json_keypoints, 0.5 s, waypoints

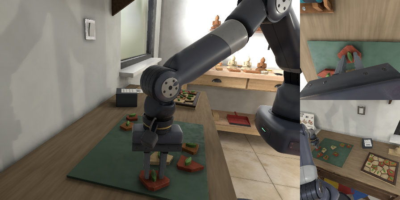R 501 409 35, 0 0 -100, 94 34 0, 24. Base. Camera 424 788 344, 24 -92 -30, -96 -26 5
{"arm": {"points": [500.7, 409.2, 155.2, 480.2, 402.1, 35.2, 521.8, 416.8, 35.3]}, "base": [0.0, 0.0, 0.000]}

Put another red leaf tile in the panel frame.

{"arm": {"points": [500.7, 409.0, 155.2, 491.6, 405.9, 35.2, 510.4, 412.6, 35.3]}}
